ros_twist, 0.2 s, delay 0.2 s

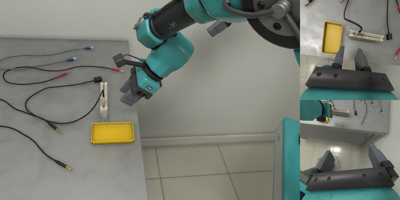R 505 -241 251, 56 40 -73, 69 -71 14, 94. L 630 16 94, 50 28 -82, 49 -87 -1, 32. Camera 424 486 582, 20 -69 -70, -92 -38 11

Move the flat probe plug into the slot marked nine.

right_twist: {linear: {x: 0.000, y: 0.000, z: 0.000}, angular: {x: 0.00, y: 0.00, z: 0.00}}
right_gripper: {position: 0.094}
left_twist: {linear: {x: 0.003, y: -0.001, z: -0.001}, angular: {x: 0.00, y: 0.00, z: 0.00}}
left_gripper: {position: 0.032}
